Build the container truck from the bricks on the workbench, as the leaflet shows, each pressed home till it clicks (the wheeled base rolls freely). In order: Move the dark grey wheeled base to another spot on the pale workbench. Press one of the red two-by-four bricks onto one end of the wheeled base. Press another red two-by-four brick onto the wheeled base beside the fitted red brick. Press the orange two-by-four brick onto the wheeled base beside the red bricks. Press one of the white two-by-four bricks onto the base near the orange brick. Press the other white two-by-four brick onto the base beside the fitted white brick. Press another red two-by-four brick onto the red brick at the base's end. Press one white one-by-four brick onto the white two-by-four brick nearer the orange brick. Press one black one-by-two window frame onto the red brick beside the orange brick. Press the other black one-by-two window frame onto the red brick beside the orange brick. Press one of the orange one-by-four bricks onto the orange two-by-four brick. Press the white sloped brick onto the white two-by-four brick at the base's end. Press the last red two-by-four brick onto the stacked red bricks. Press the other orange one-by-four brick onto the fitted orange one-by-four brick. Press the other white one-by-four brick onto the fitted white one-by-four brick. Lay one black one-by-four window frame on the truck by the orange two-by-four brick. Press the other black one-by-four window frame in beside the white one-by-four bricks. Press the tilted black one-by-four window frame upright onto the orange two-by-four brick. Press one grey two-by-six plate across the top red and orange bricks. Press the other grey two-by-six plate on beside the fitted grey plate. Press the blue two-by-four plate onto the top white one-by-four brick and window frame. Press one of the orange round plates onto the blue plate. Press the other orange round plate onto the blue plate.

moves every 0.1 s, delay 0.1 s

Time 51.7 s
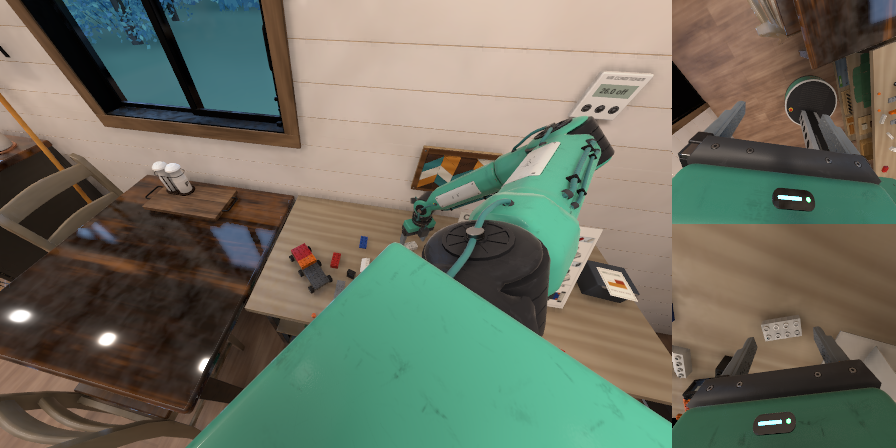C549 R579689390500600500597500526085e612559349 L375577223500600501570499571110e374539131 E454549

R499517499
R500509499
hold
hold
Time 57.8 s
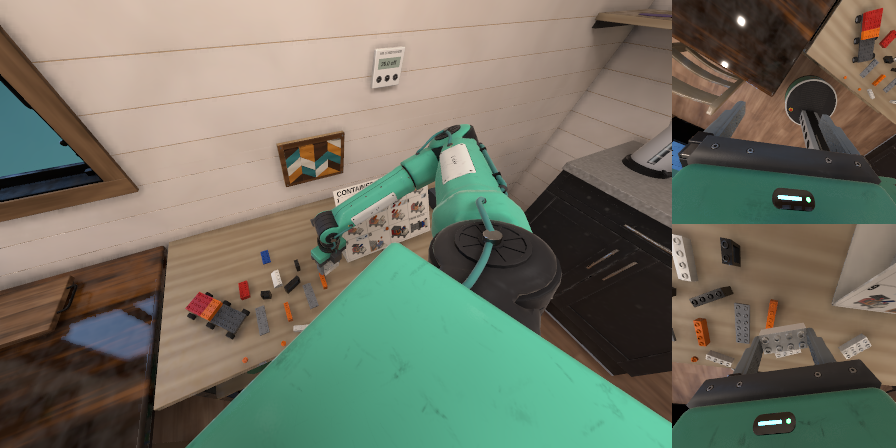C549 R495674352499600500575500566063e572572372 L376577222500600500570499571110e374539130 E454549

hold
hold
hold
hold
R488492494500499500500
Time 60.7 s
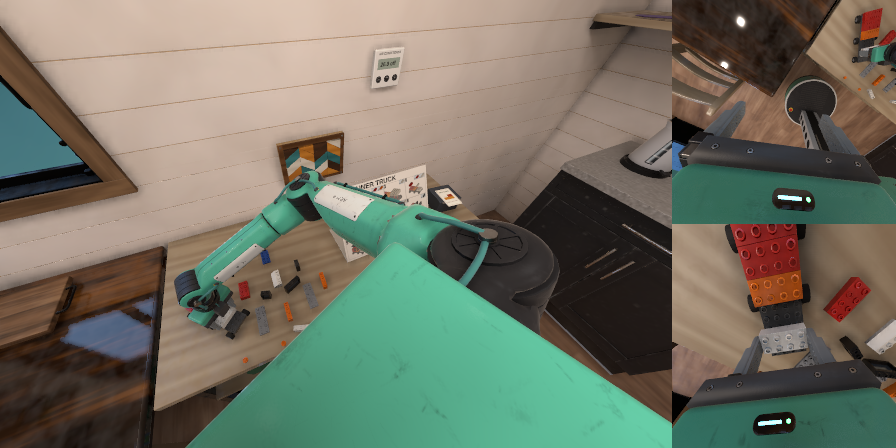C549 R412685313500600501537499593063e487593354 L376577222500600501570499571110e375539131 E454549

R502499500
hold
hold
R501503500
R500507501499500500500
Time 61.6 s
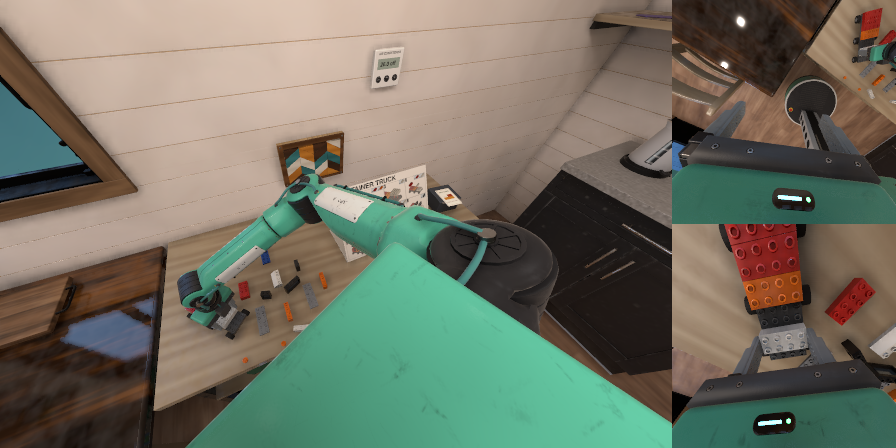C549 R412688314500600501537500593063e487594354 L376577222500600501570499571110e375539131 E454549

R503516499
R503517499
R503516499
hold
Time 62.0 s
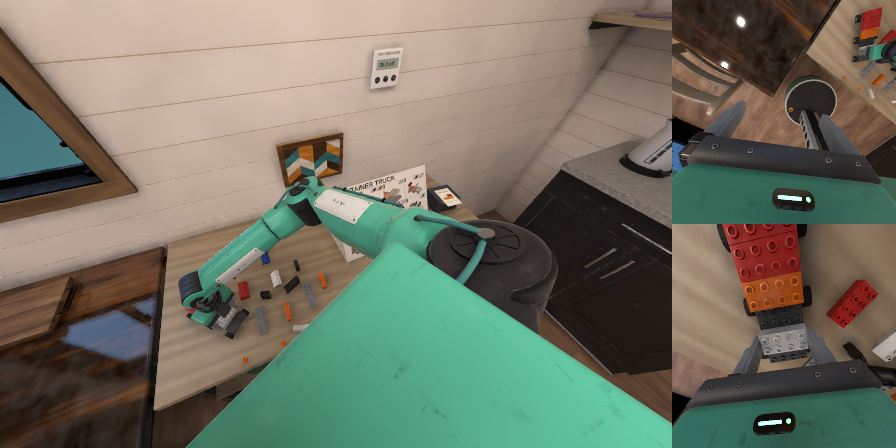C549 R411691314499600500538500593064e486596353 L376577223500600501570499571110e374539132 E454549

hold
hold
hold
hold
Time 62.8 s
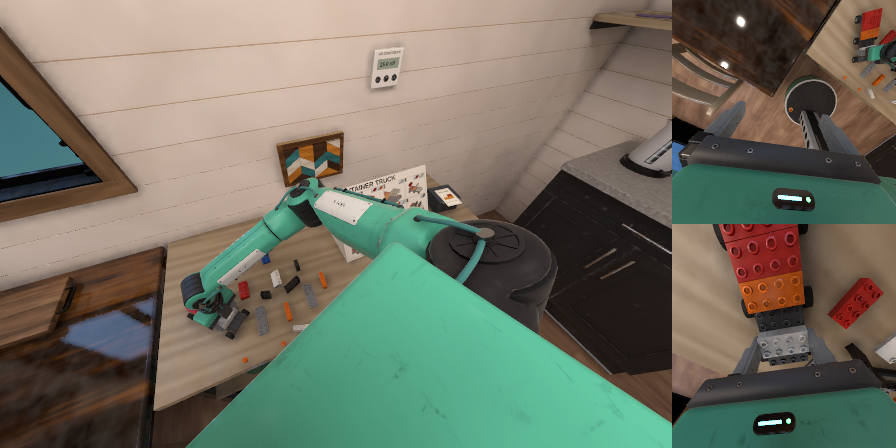C549 R412691314499600500538500593063e486596353 L376577223500600501570499571110e374539131 E454549

hold
R502498500
R502495500
R501481500
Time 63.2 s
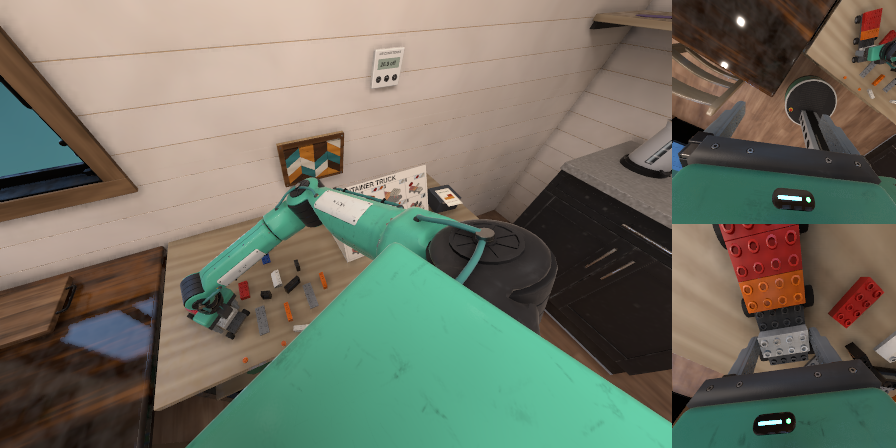C549 R413691314500600500538500593072e487596353 L376577222500600501570499571110e375539131 E454549

R505468502
R527470510500499500503
R551481518
R565490523e551484533
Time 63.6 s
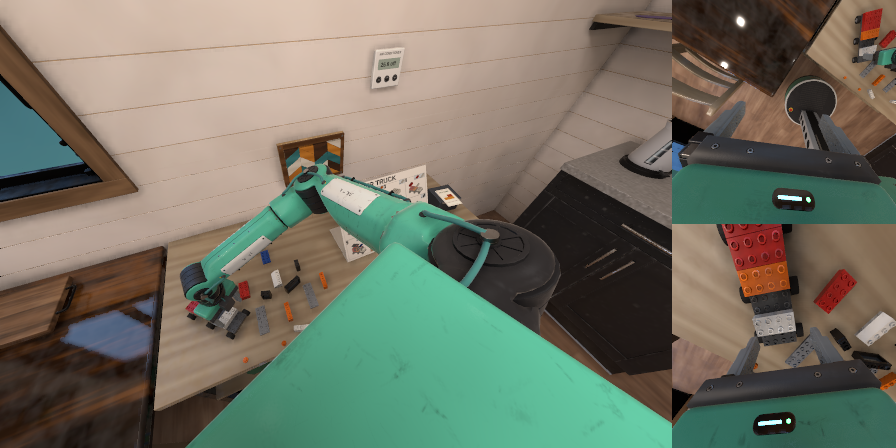C549 R420680317500600501537499593075e492590359 L376577223501600501570499571110e375539131 E454549

R567495524
R566500522500499499500
R566501522500499499504
R565502522
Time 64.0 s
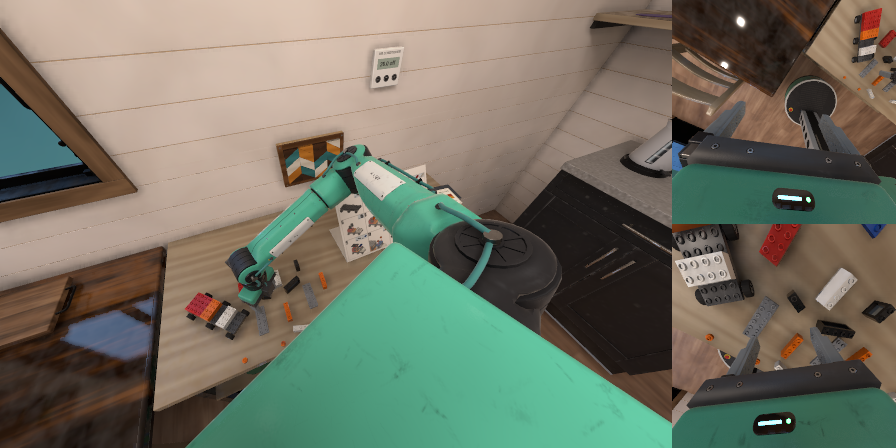C549 R447678326500600501536499593080e515585371 L376577222500600501570499571110e374539131 E454549

R565503523499499500503e562489511
R565503523e562486507
R565502522500499499500e562485503
R565502522500499499500
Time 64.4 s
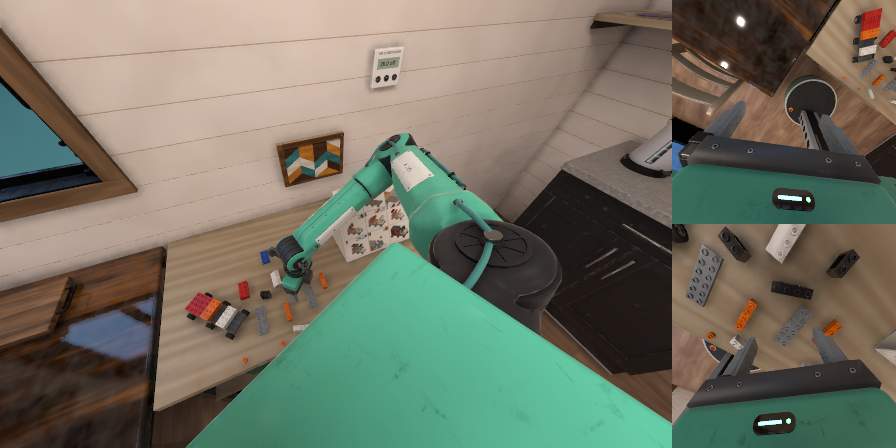C549 R475679336499600500535500594082e542580376 L376577222500600501570499571110e374539131 E454549

R563502522
R564502522500499499500
R564502522e558483484
R564503521500499500500e557481480
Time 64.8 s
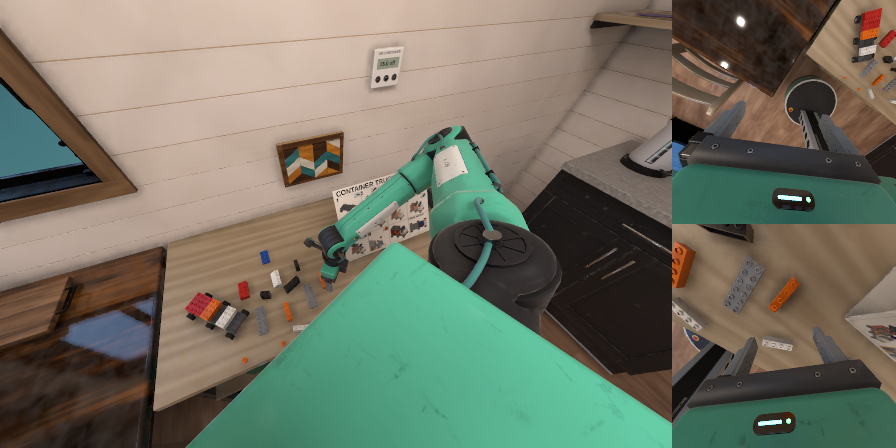C549 R502680345500600500534500594082e571574373 L376577222500600501570499571110e374539131 E454549

R563504522500499500500
R562506521
R561508520500499499500
R549512516
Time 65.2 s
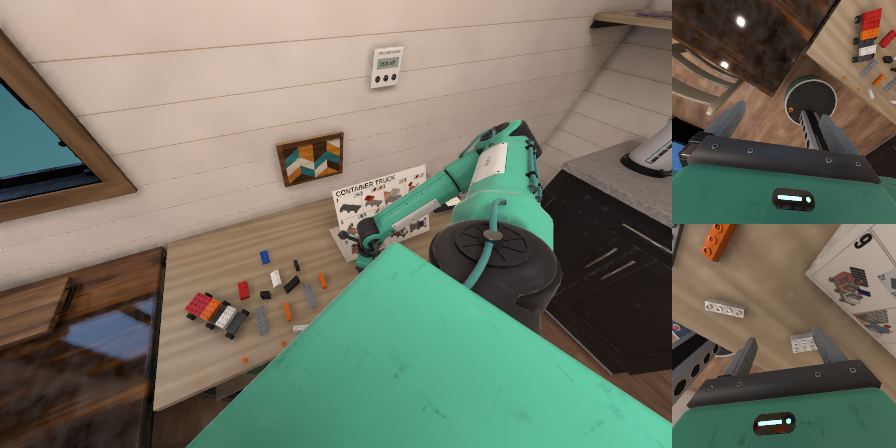C549 R529683355500600500533500594082e595566362 L376577223500600501570499571110e374539131 E454549

R534514511
R517509506
hold
R500499499
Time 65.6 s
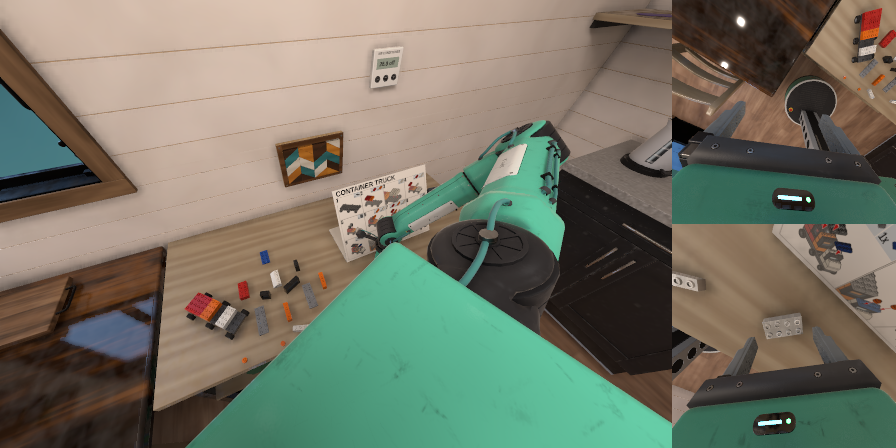C549 R541687359500600500532500595082e603564356 L375577223500600501570499571110e374539131 E454549

hold
hold
hold
hold
R499500498
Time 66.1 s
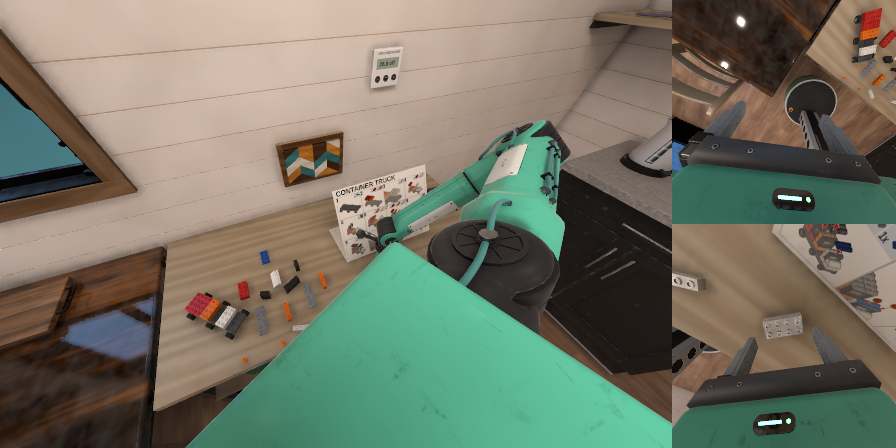C549 R541687359500600500532500595082e603564356 L375577223500600501570499571110e374539131 E454549

hold
R500499499
hold
hold
R500511500
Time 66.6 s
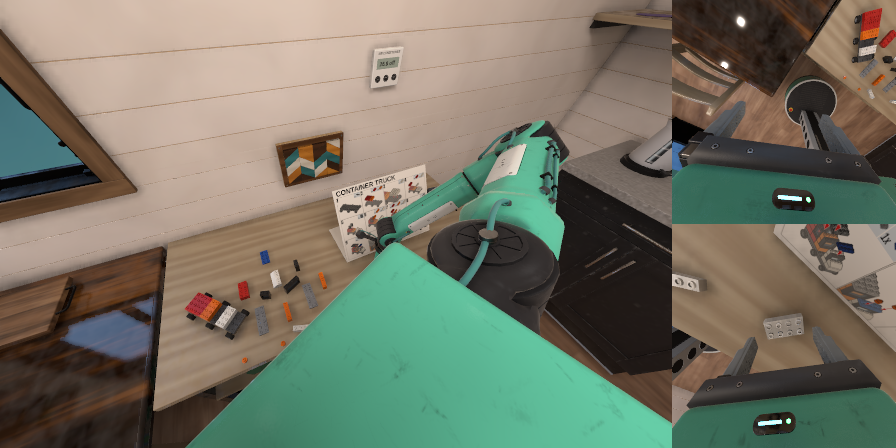C549 R541687359500600500532500595082e603564356 L375577223500600501570499571110e374539131 E454549

R499521501
R499522501
R500517500
R501509499
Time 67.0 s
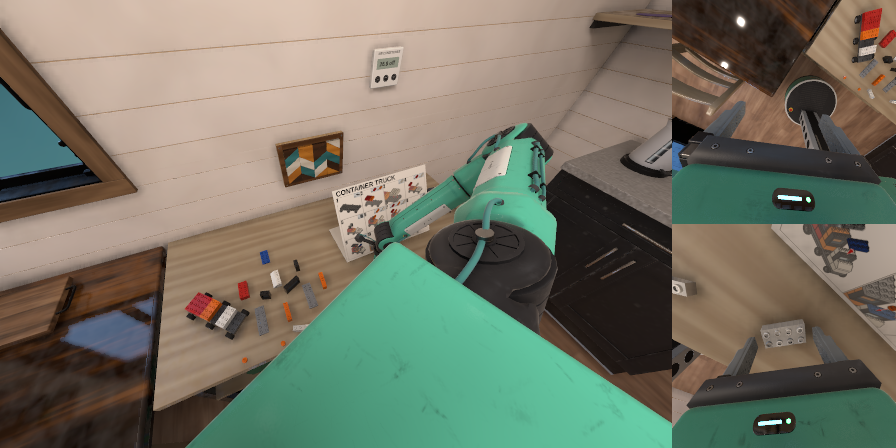C549 R540694360500600500532500595082e598567360 L375577223500600501570499571110e374539131 E454549

hold
hold
R500499499500501500467
hold
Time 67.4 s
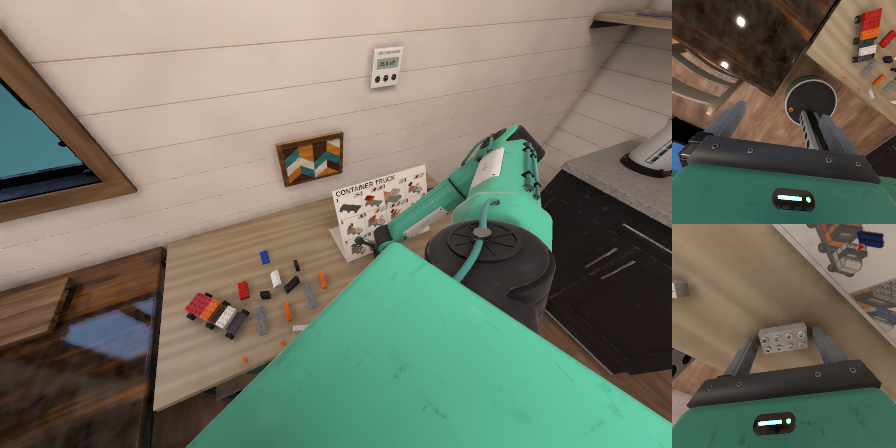C549 R541697360500600500532500595082e597568361 L376577223500600501570499571110e374539131 E454549

hold
hold
hold
hold
R492487496
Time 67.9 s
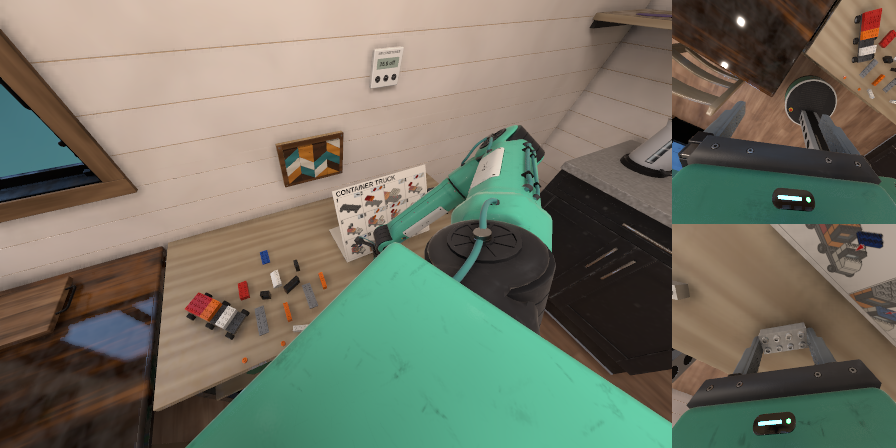C549 R540697359500600500533500594063e597568361 L375577223500600501570499571110e374539131 E454549

R480476491
R464475485
R451481479
R443486477500501501500
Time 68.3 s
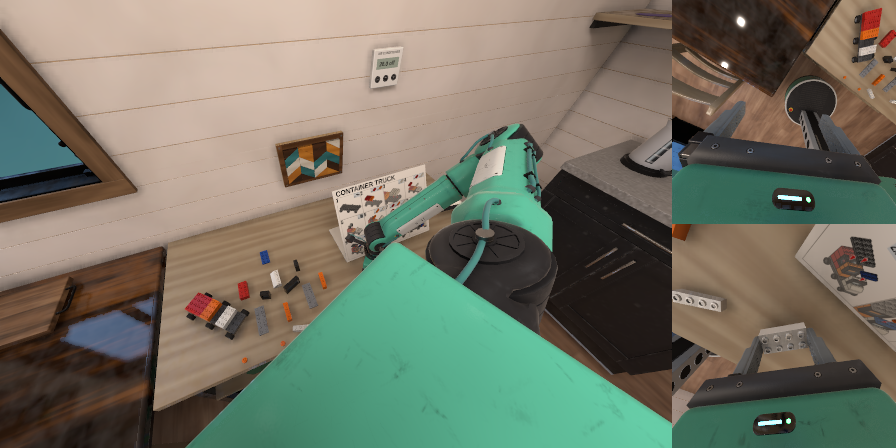C549 R529688355500600500533500594063e596568362 L375577223500600501570499571110e373539131 E454549

R441489476
R443492476e450516520
R443493476e445517518
R443493476500501500500e443516515
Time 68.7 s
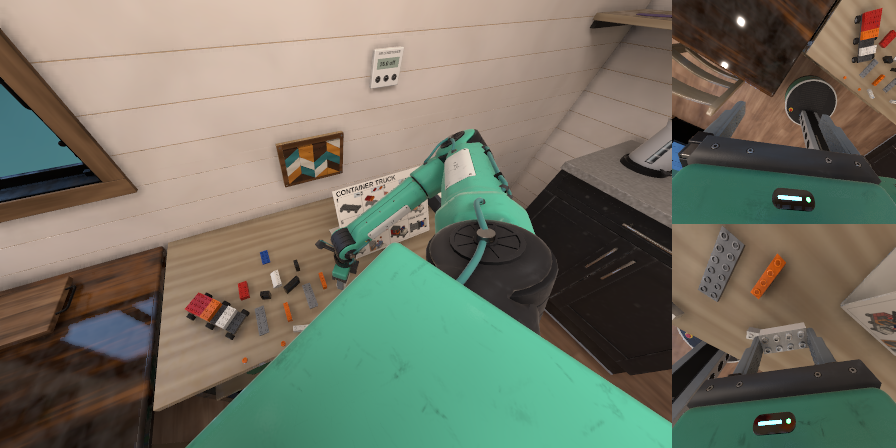C549 R504684345500600500534500594063e578575370 L376577223500600501570499571110e374539131 E454549

R443493475e442516511
R443493476501501501500e441515507
R443493476e441514503
R443493476500501501500e440513499
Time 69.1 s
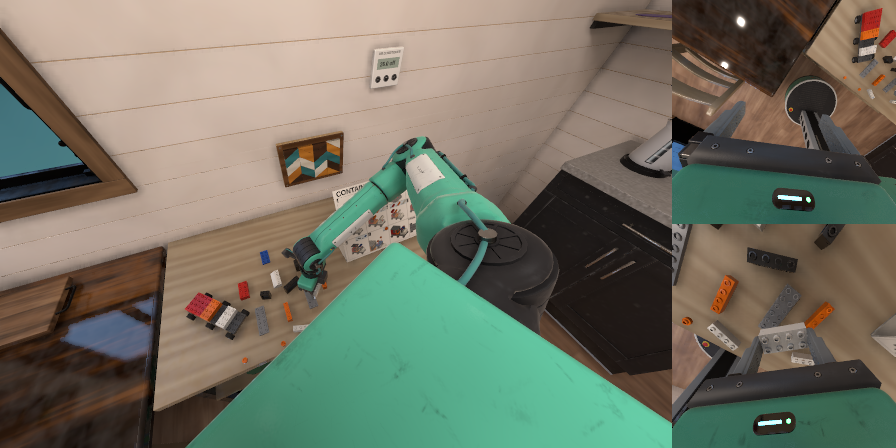C549 R480682335500600500535500594063e553581375 L376577222500600501570499571110e374539131 E454549

R443493476e440512495
R443493477e442511491
R443493476500501500500e442509488
R444494476e443508484
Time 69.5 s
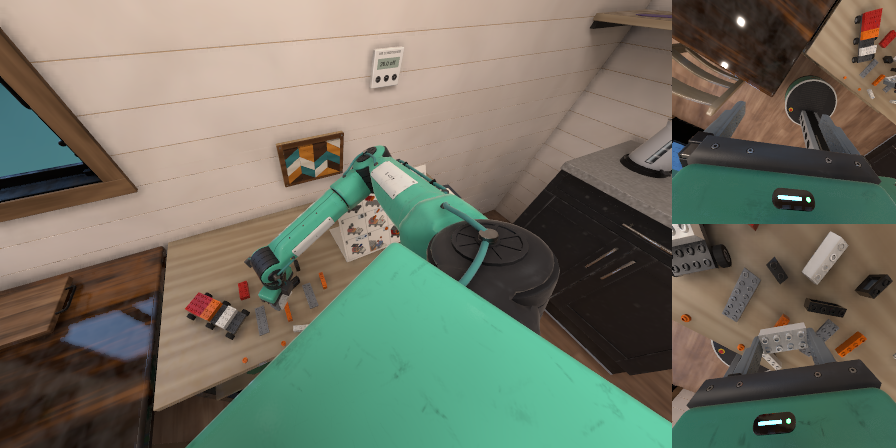C549 R454679325500600500536500593063e528587373 L376577222500600501570499571110e374539131 E454549

R443495476501501501500e445508481
R445498476e447508477
R448500478
R461504484
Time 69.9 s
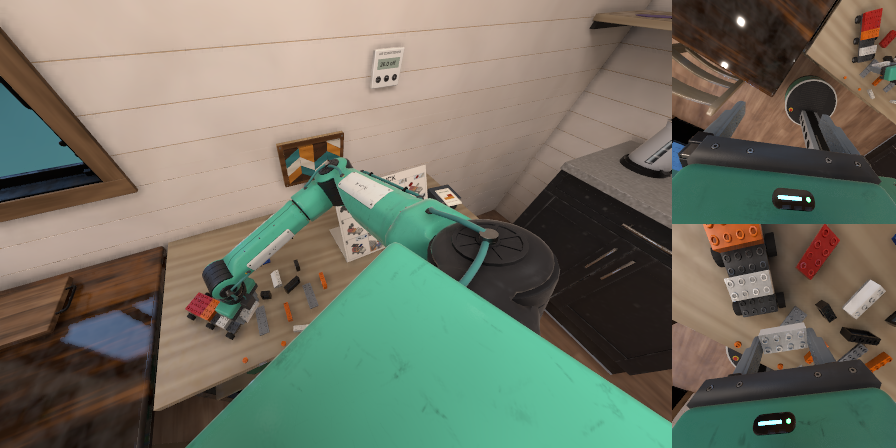C549 R430678314501600501537499593063e503590365 L376577222500600501570499571110e375539131 E454549

R474508489
R488506495
hold
hold
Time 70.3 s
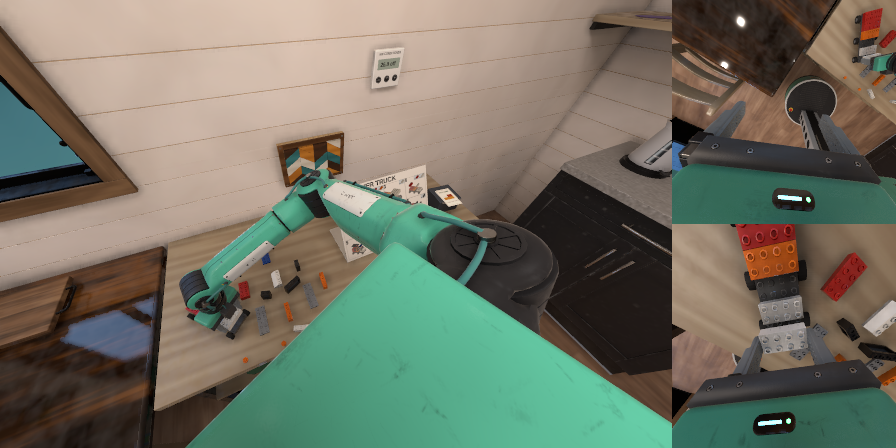C549 R420681310500600501537499593063e492593358 L376577223500600501570499571110e375539131 E454549

hold
hold
hold
hold
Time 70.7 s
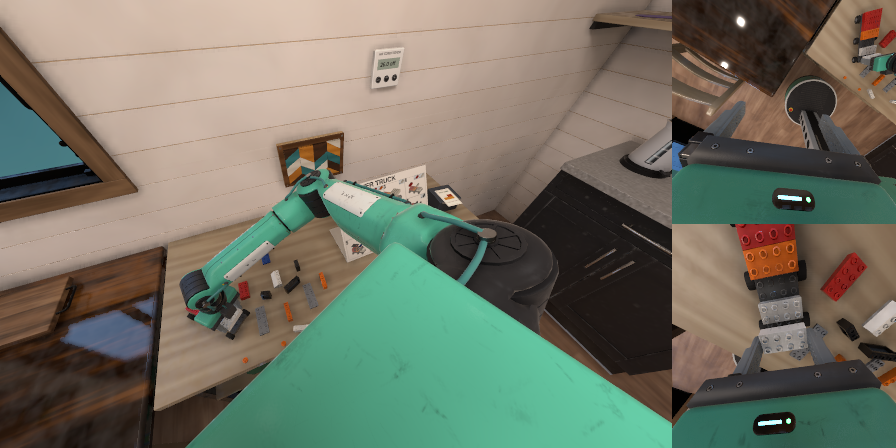C549 R420681310500600501537499593063e492593358 L376577222500600501570499571110e375539131 E454549

R502499501
hold
hold
hold
R502504500499501499500
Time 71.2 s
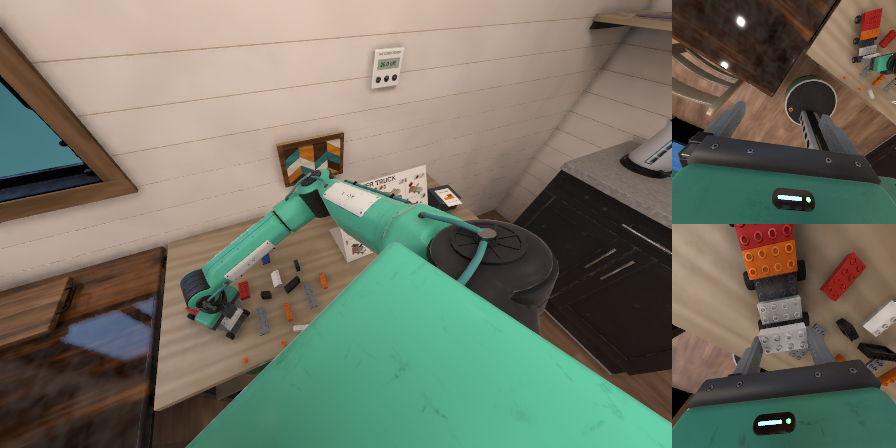C549 R420681310500600501537499593063e493593358 L376577222500600501570499571110e375539131 E454549

R503509501
R503511501499500500500
R502511501
R500509501
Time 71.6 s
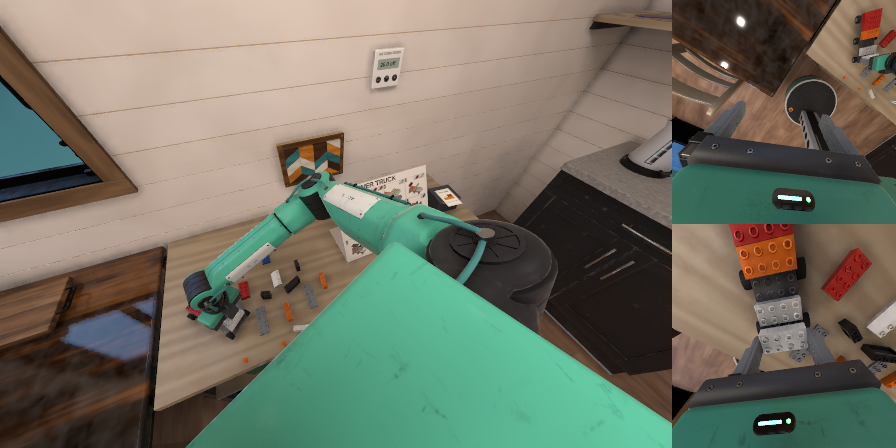C549 R420684311501600499538500593063e493595357 L376577222500600501570499571110e375539131 E454549

R499507500
R500505500
R501505500
R502508500
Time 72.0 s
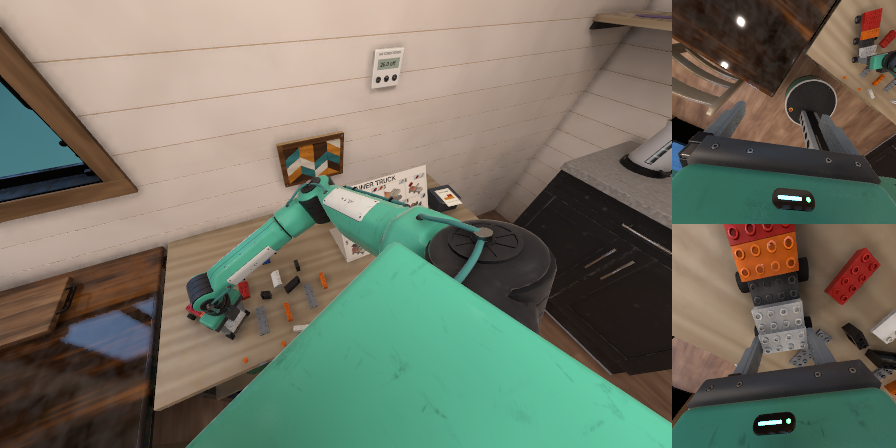C549 R420688311501600499538500593063e493597356 L376577222500600501570499571110e375539131 E454549

R503512499
R503515499
R502516500
R503516500
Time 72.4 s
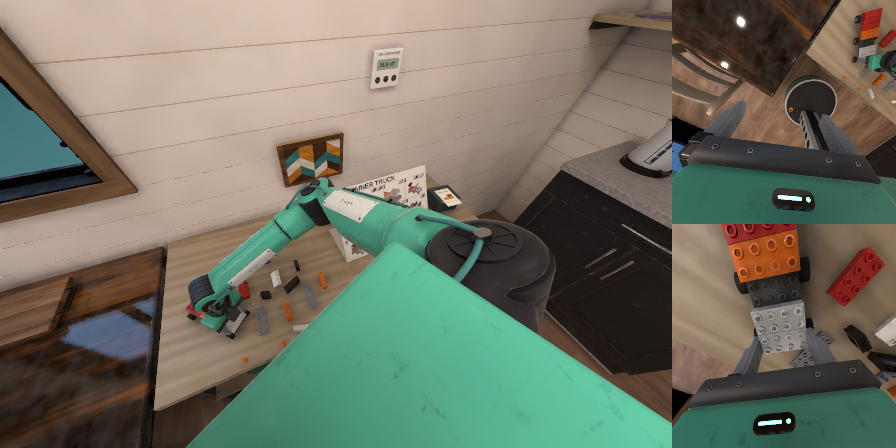C549 R419690311500600500538500593063e492599356 L376577223500600501570499571110e374539132 E454549

R504516499
hold
hold
hold
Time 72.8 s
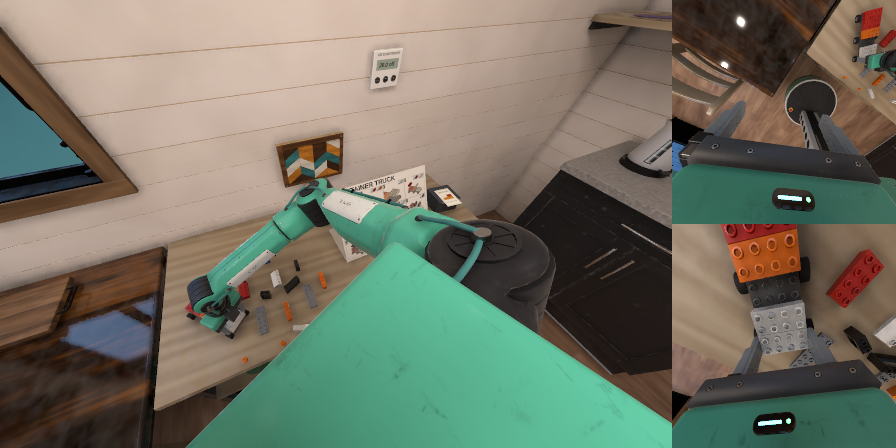C549 R419690312501600501538499593064e491599355 L375577223500600501570499571110e374539132 E454549

hold
R504499499
R504493499500500499510
R502491500500500499509
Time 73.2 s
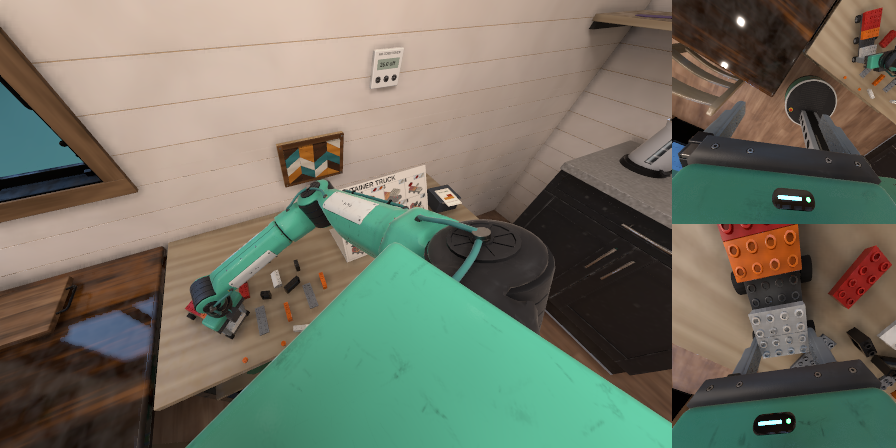C549 R420691311500600499538501593063e493600355 L376577223500600501570499571110e374539132 E454549

hold
hold
R501497500
R501485500
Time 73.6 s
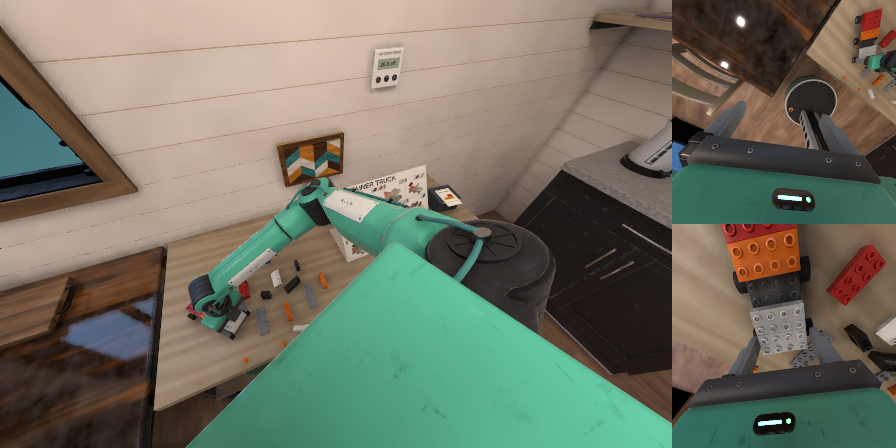C549 R420689311501600499538500593072e493598356 L376577222500600501570499571110e375539131 E454549

R500472503500497501506
R498473519500486501500
R497482536501473500505
R496490543501468500500
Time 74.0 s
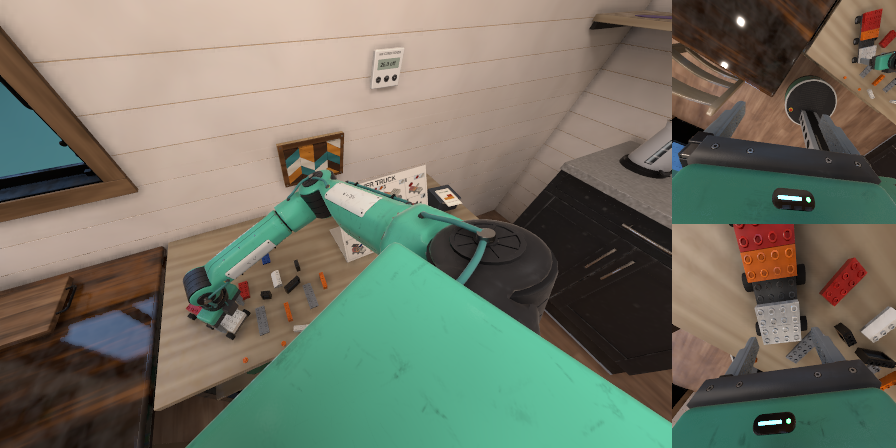C549 R419680316500600500524500597084e495591360 L376577223500600501570499571110e375539131 E454549

R496497542500469500500
R495505541500470500500
R496511539500471500500
R498519527500478500500
